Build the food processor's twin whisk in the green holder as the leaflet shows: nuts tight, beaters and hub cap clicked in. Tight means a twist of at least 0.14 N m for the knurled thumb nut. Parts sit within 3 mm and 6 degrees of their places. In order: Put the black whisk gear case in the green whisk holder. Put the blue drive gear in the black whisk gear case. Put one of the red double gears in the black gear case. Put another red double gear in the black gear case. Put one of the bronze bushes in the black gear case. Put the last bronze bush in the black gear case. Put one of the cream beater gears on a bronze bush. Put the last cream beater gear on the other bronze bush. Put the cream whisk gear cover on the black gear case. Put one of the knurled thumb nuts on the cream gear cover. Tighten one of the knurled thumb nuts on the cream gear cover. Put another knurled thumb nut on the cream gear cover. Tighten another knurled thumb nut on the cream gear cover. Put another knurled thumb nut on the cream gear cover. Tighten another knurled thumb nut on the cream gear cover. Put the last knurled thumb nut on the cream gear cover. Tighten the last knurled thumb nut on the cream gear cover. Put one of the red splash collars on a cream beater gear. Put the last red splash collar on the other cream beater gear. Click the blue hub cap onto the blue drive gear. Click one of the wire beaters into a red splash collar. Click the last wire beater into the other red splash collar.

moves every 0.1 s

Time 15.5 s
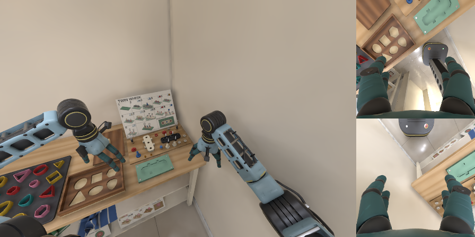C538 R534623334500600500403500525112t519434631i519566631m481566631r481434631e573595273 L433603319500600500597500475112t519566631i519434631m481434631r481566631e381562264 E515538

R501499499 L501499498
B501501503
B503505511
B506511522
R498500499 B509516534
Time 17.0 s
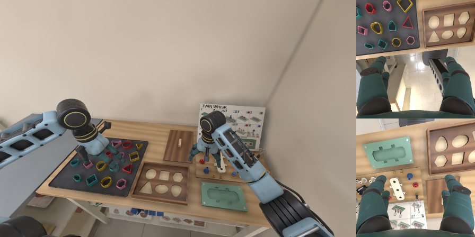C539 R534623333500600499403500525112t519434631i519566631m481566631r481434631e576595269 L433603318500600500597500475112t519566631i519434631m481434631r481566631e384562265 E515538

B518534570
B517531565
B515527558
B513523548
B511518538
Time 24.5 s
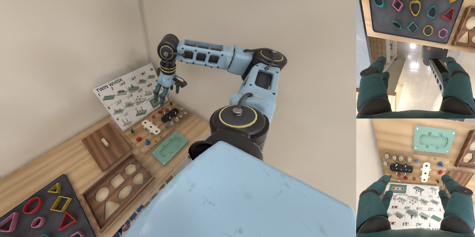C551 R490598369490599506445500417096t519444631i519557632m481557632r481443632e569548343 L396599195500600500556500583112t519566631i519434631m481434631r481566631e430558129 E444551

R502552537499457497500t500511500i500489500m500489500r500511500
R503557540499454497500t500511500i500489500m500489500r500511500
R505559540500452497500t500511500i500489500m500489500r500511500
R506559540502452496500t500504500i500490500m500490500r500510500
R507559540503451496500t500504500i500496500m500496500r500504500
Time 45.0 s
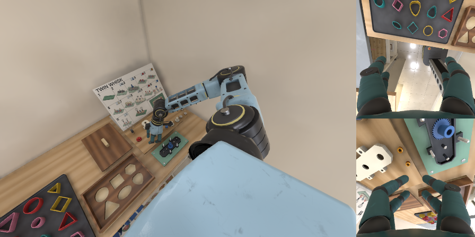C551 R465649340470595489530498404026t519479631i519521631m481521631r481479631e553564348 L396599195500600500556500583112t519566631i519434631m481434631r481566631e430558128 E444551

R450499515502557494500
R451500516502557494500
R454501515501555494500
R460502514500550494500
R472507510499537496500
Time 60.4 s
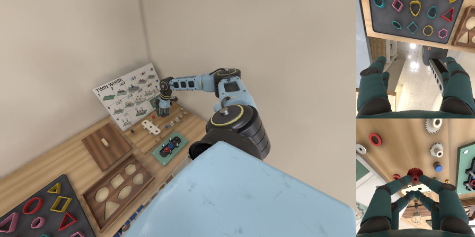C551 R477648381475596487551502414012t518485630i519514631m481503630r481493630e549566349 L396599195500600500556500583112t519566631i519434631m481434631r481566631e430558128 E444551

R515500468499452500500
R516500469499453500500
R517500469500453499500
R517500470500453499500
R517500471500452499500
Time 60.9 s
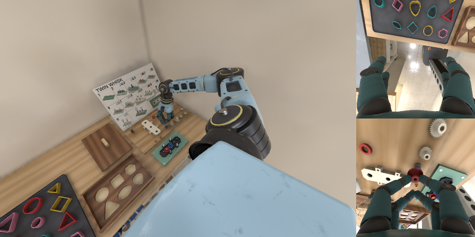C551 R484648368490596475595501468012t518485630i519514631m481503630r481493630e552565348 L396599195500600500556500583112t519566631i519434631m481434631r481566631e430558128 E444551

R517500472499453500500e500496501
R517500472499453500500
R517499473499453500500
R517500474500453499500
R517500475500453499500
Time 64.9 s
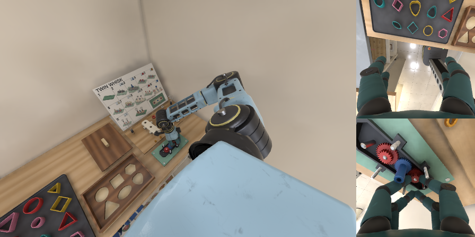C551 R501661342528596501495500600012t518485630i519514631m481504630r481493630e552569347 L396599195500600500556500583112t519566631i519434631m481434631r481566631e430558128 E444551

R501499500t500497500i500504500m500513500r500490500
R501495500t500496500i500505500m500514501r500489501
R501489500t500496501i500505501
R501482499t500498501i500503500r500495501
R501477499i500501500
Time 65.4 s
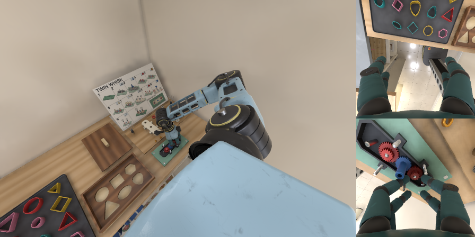C551 R501658342527596501495500600022t518481631i519519631m481518631r481483631e553568347 L396599195500600500556500583112t519566631i519434631m481434631r481566631e430558128 E444551

R501477499t500501500
R501480500
R501487500
hold
hold
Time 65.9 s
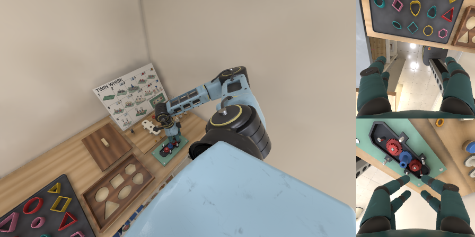C551 R501651342527596501495500600021t518481631i519519631m481519631r481482631e555565348 L396599195500600500556500583112t519566631i519434631m481434631r481566631e430558128 E444551

hold
Rr500499500
Rt500493502i500507502m500507502r500493502
Rt500478504i500522504m500522504r500478504
Rt500463502i500537502m500537502r500463502
Rt500463498i500539498m500539498r500460498
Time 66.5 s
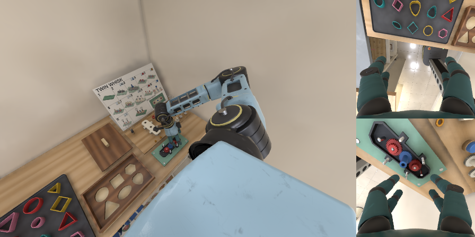C551 R501651342527596501495500600076t518452635i519545635m481544635r481456635e555565348 L396599195500600500556500583112t519566631i519434631m481434631r481566631e430558128 E444551

Rt500474495i500528496m500528496
Rt500488497
Rr500494498
hold
R501499499t500506500i500495500m500494500r500505500
R500497499500502500500t500512500i500488500m500488500r500512500
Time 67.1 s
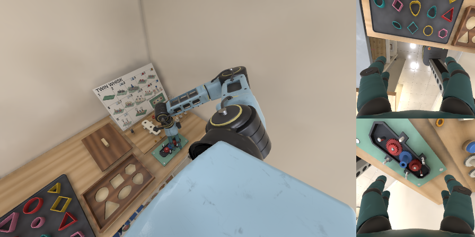C551 R501651342527596501495500600112t518436632i519564631m481564631r481436631e555565348 L396599195500600500556500583112t519566631i519434631m481434631r481566631e430558128 E444551

R499495499500504500500i500488500m500488500
R495494499500508500500t500510499i500489499m500489499r500510499
R492496498500511501500t500510499i500489499m500489499r500511499
R487498498500516501500t500511496i500489495m500488493r500511496
R484499498500520502500t500513488i500487488m500486487r500512489
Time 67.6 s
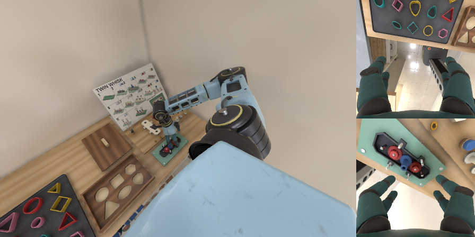C551 R499649341527596497508500600075t518455630i519545630m481545630r481454630e554565348 L396599195500600500556500583112t519566631i519434631m481434631r481566631e430558128 E444551

R481500498500524502500t500517483i500483483m500483483r500518483
R479500497500526502500t500514485i500486485m500487486r500515485e485504503
R477500498501527501500t499510490i500490489m500491490r500511488e485505503
R476499498501528501500t500508494i500492493m500492494r500508492
R476500498501528502500t500508497i500492496m500492496r500508495
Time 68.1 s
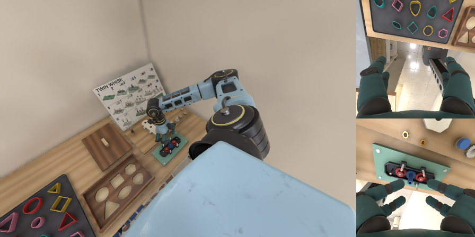C551 R489649340522597488545500589034t518475610i519526611m481526611r481474611e548568349 L396599195500600500556500583112t519566631i519434631m481434631r481566631e430558128 E444551

R476500498501528502500t500508499i500491498m500491498r500509498
R476501498502527502500t500505499i500497498m500498498r500503498
R476502499502527502500t500509496i500490494m500491494r500510494
R477504499502527501500t500502499i500497499m500497499r500503499
R478507499501526501500t500504497i500491496m500491496r500508496
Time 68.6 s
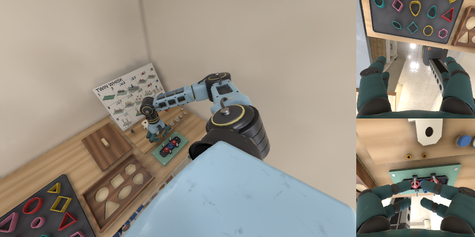C551 R478650340514597482578500563012t518487607i519515606m481516606r481485606e542571349 L396599195500600500556500583112t519566631i519434631m481434631r481566631e430558128 E444551

R482509499501523501500t500497502i500501503m500501503r500499503
R487511499501520501500r500498503
R492510499501516501500i500504503
R495510499501512501500
R497512500501507501500
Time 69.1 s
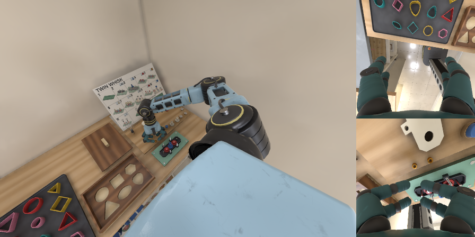C551 R472655340508598480593500538016t518484609i519516609m481516609r481484609e539574348 L396599195500600500556500583112t519566631i519434631m481434631r481566631e430558128 E444551

R498515500
R499515499
R500512499
R501507500
hold
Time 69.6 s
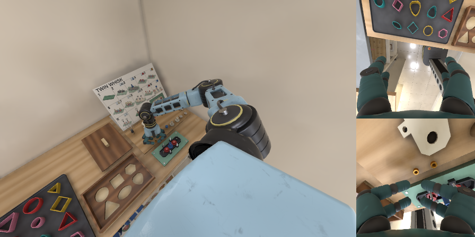C551 R471660340507598480594500535017t518484609i519517609m481516609r481484609e538577347 L396599195500600500556500583112t519566631i519434631m481434631r481566631e430558128 E444551

hold
hold
R501505499
R501510499
R501515500
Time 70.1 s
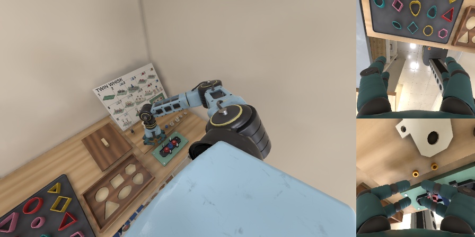C551 R471663340507598480594500535017t518484609i519517609m481516609r481484609e537577347 L396599195500600500556500583112t519566631i519434631m481434631r481566631e430558128 E444551

R501517500
R501515500
R501511499501500500500
hold
R501502500
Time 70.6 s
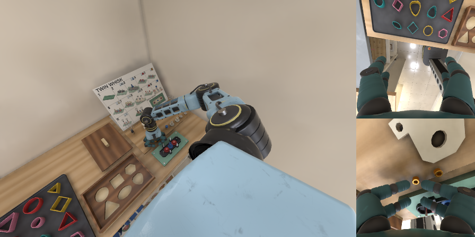C551 R471668340508598481594500535017t518484609i519517609m481516609r481484609e536580346 L396599195500600500556500583112t519566631i519434631m481434631r481566631e430558128 E444551

hold
R501500500
hold
Rt500505500i500495500m500495500r500505500
hold
Rt500505500i500495500m500495500r500505500
Rt500505500i500495500m500495500r500505500
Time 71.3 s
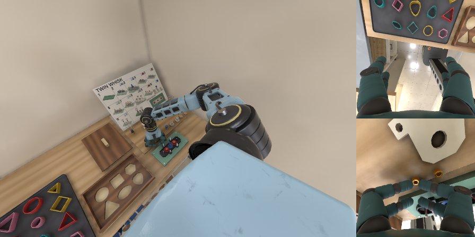C551 R471668340507598481594500535006t518489609i519512609m481511609r481489609e536580346 L396599195500600500556500583112t519566631i519434631m481434631r481566631e430558128 E444551

Rt500505500i500495500m500495500r500505500
Rt500499500i500501500m500495500r500505500
Ri500501500m500495500r500505500
Rt500502498i500496498m500498498r500502498
Rt500504498i500495497m500498497r500502497
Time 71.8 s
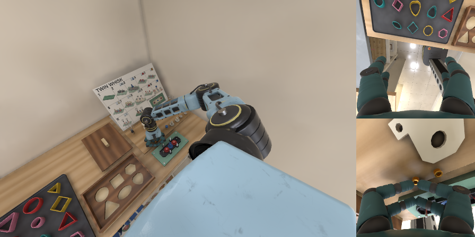C551 R471668340507598481594500535003t518491608i519510609m481507609r481493609e535580346 L396599195500600500556500583112t519566631i519434631m481434631r481566631e430558128 E444551

hold
R501499500
R501498500
Ri500496498
R501497499
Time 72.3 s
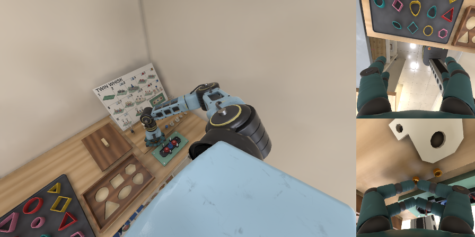C551 R471668340508598481594500535003t518491609i519510609m481506608r481494608e536580346 L396599195500600500556500583112t519566631i519434631m481434631r481566631e430558128 E444551

R501497499
hold
hold
hold
R501493500
R502485499
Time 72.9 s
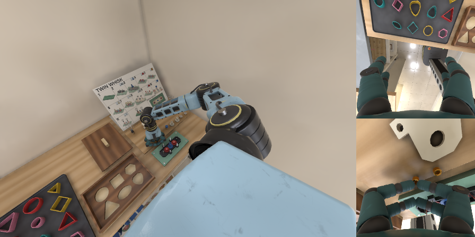C551 R471666340508598481594500535002t518491608i519510609m481506608r481494608e536579346 L396599195500600500556500583112t519566631i519434631m481434631r481566631e430558128 E444551

R505474494500501500500
R510468486500502500500
R519473473500502500500i500495497
R527483462499503500500t500503498i500494496m500497498r500503498
R531494457499503500500t500504498i500493495m500496497r500504497
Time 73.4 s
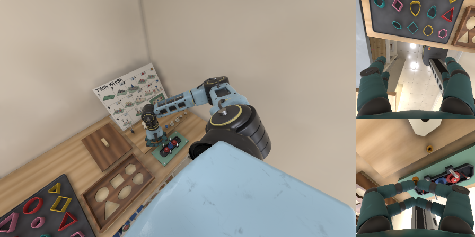C551 R476656332506598482594500533002t518491608i519510609m481506608r481494608e544574348 L396599195500600500556500583112t519566631i519434631m481434631r481566631e430558128 E444551

R530501459499503500500m500495497r500505497
R522509470t500505497i500492494m500495496r500505496
R513514482i500491493m500494495r500506495
R506512493i500492494m500496497r500504497
Rt500503498i500495496m500498499r500502499
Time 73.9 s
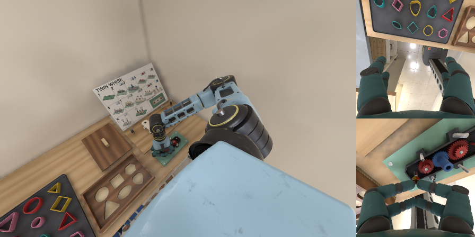C551 R484659321506598481595500530002t518491609i519509609m481506607r481494607e549573347 L396599195500600500556500583112t519566631i519434631m481434631r481566631e430558129 E444551

Rt500502499i500496497m500499500r500501500
hold
hold
R501501499501500499500
R500502499501501498500
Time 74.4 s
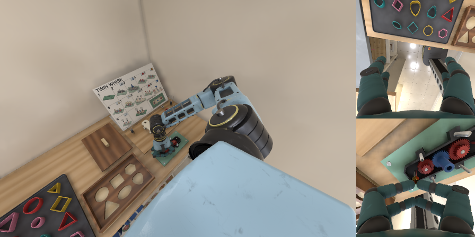C551 R485660321506598481595500530002t518491609i519509609m481506608r481494608e549573347 L396599195500600500556500583112t519566631i519434631m481434631r481566631e430558129 E444551

R500503499
R500504499
R501504499
R501505500
R501506500
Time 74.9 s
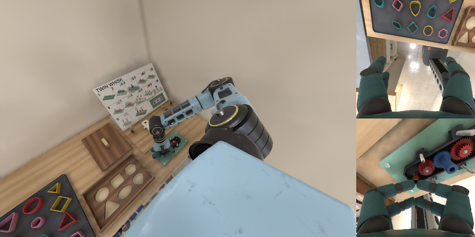C551 R484661320508598481596498530002t518491609i519509609m481506608r481494608e548575347 L396599195500600500556500583112t519566631i519434631m481434631r481566631e430558128 E444551

R501508500
hold
hold
hold
hold
R501500499500499500500t500502499i500498499m500499499r500501499
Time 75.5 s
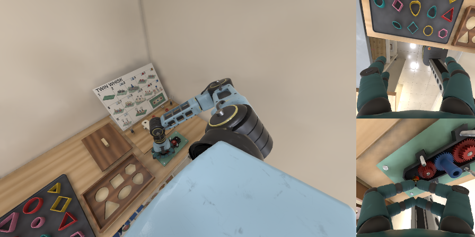C551 R484664320508598481596498530002t518491609i519509609m481506608r481494608e547576347 L396599195500600500556500583112t519566631i519434631m481434631r481566631e430558128 E444551

Rt500500499i500500501m500500501r500501500
Rt500498500i500502500m500502500r500498500
R501499500t500495500i500505500m500504500r500495500
R501492500t500493501i500509500m500508500r500491500
R501485501t500494500i500506500m500508500
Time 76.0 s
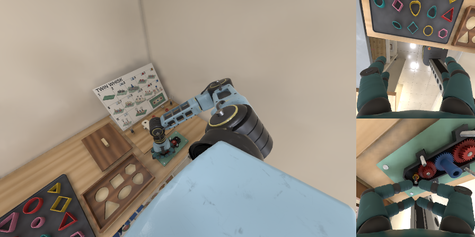C551 R485663320508598481595498530011t518487609i519514609m481511609r481489608e547575347 L396599195500600500556500583112t519566631i519434631m481434631r481566631e430558128 E444551

R501478504500497500500i500503500
R500477510500492500500
R498482523500481500500
R496491537499469500500
R494497550499460500500r500499501
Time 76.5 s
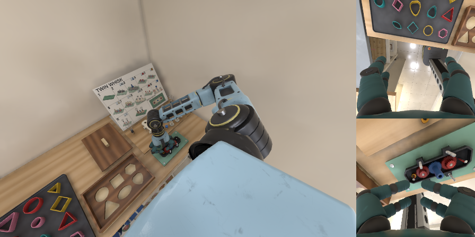C551 R484655328511598483588499548017t518483609i519517609m481516609r481484609e548572348 L396599195500600500556500583112t519566631i519434631m481434631r481566631e430558129 E444551

R493500556499455500500
R494503553499457500500e482499503
R495506544499463500500
R497511528500474500500
R499515514501485500500
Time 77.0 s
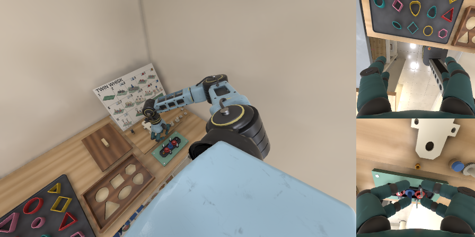C551 R481658348519598489546501589017t518483609i519517609m481516609r481483609e541573348 L396599195500600500556500583112t519566631i519434631m481434631r481566631e430558128 E444551

R501512504
hold
R501502500
hold
hold
hold
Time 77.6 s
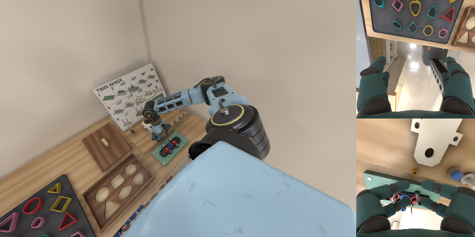C551 R481661349520598492542499591017t518483609i519517609m481516609r481483609e539574348 L396599195500600500556500583112t519566631i519434631m481434631r481566631e430558128 E444551

hold
R501505499500500501500
R501510499
R501515499
R500516500500500501500
R500515500
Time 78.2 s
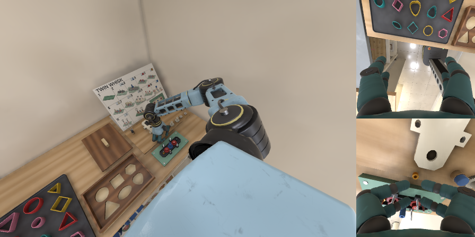C551 R481665349519598491542500591017t518483609i519517609m481516609r481483609e538576348 L396599195500600500556500583112t519566631i519434631m481434631r481566631e430558128 E444551

R501511500
R501506499
hold
hold
hold
Rt500505500i500495500m500496501r500505500
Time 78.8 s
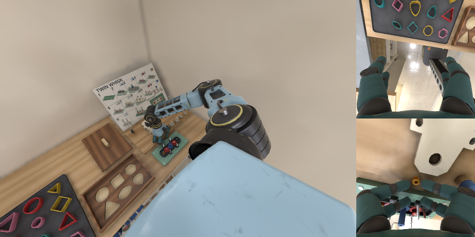C551 R481668349518598491542500591017t518483609i519517609m481516609r481483609e538577347 L396599195500600500556500583112t519566631i519434631m481434631r481566631e430558128 E444551

hold
Rt500505500i500495500m500495500r500505500
Rt500505500i500495500m500495500r500505500
Rt500505500i500495500m500495500r500505500
Rt501500500i500499500m500495500r500505500
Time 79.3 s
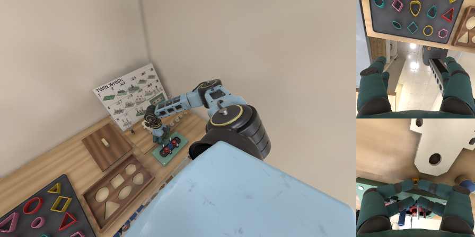C551 R481668349518598491542500591004t518491609i519510610m481510609r481491609e538577347 L396599195500600500556500583112t519566631i519434631m481434631r481566631e430558128 E444551

Rt500499500m500495500r500505500
R501501500t500502499i500497498m500499499r500501498
Rt500504498i500495497m500498497r500503497
hold
R501500500
hold
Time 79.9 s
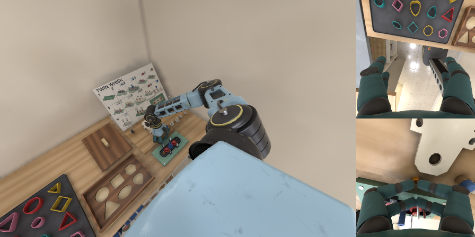C551 R481668349518598492542500591003t519491609i519510609m481507608r481494608e538577347 L396599195500600500556500583112t519566631i519434631m481434631r481566631e430558128 E444551

R501499500
R501498500
hold
R501497500
Rt500504498i500494496m500496498r500503497
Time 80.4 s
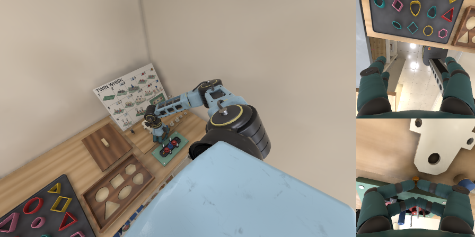C551 R481668349518598491542500591002t519491609i519510609m481507608r481494608e538577347 L396599195500600500556500583112t519566631i519434631m481434631r481566631e430558128 E444551

Rt500503498i500495497m500498498r500502498
Rm500498499
hold
hold
R501493499
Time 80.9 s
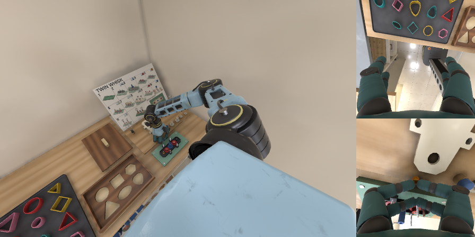C551 R481667349518598491542500591002t519491609i519510609m481507608r481494608e538577347 L396599195500600500556500583112t519566631i519434631m481434631r481566631e430558128 E444551

R502486499
R504475499500499500500
R510468498
R523467495500497500500
R536472492499497500500i500494496m500497498r500503498
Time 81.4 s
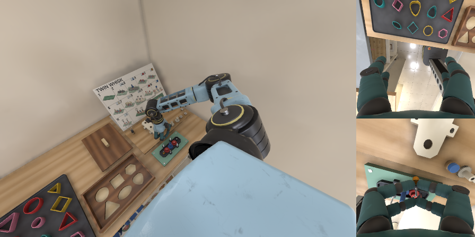C551 R486656348518598492540500592002t519491609i519510609m481507608r481494608e544571349 L396599195500600500556500583112t519566631i519434631m481434631r481566631e431558128 E444551

R547482490499496500500t500504498i500493495m500496497r500504497
R552493489499496500500t500504497i500492494m500495496r500505496
R549505489500496499500t500505497i500491494m500494496r500506496
R540514491500496499500t500505496i500490493m500494496r500506496
R525519494t500505497i500492495m500495497r500505497
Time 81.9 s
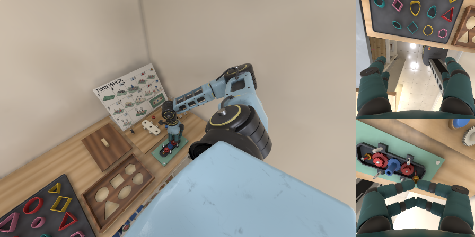C551 R504656344518598494534500594002t519492609i519509609m481506607r481495607e559562347 L396599195500600500556500583112t519566631i519434631m481434631r481566631e430558129 E444551

R513519497t500503499i500495497m500498499r500502499
R505513499t500502499i500496497m500499499r500501499
hold
hold
hold
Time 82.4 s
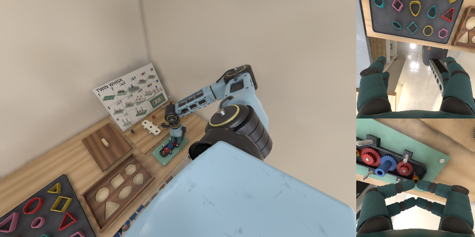C551 R506660344519598493534500594002t519492609i519509609m481507608r481494608e559563346 L396599195500600500556500583112t519566631i519434631m481434631r481566631e430558128 E444551

R501500499
R501501499500501501500
R501503499
R501503499
R501504499
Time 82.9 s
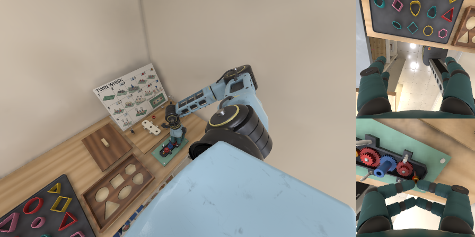C551 R507661344518598493534500594002t519492609i519509609m481507608r481494608e559563346 L396599195500600500556500583112t519566631i519434631m481434631r481566631e430558128 E444551

R501505499
R501507499
R501507499
R501505499
hold
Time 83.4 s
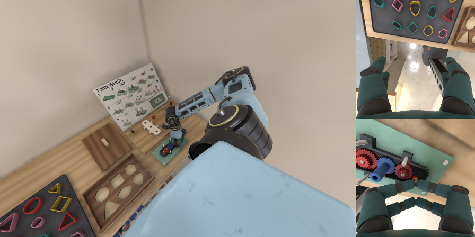C551 R507664344518598493534500594002t519492609i519509609m481507608r481494608e558564346 L396599195500600500556500583112t519566631i519434631m481434631r481566631e430558128 E444551

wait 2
R501500500500499500500i500497498
Rt500501500i500499500m500499500r500501500
Rt500499500i500501500m500501500r500499500
R501499499t500496500i500503500m500503500r500497500
R501493499t500494500i500506500m500505500r500495500
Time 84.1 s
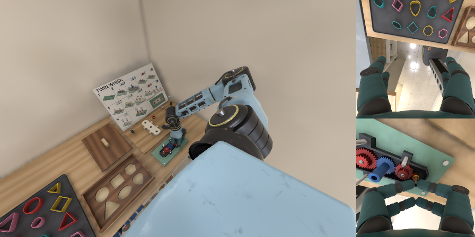C551 R507664344518598493534500594004t519490609i519510609m481508608r481493608e558564346 L396599195500600500556500583112t519566631i519434631m481434631r481566631e430558128 E444551

R501487499t500495500i500505500m500506501r500493501
R501482500m500505501
R501481500
R500485500m500502500r500498500
hold
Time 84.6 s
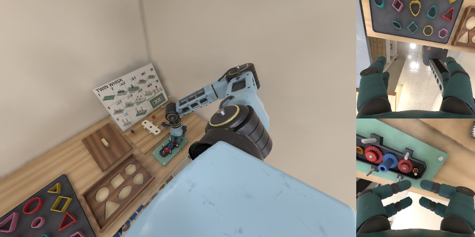C551 R507657344518598493534500594014t519485609i519515610m481514609r481486609e561561346 L396599195500600500556500583112t519566631i519434631m481434631r481566631e430558128 E444551

Rm500501500
hold
R501500499
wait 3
R501500499
hold
hold
Rt500498502i500502502m500502503r500498503
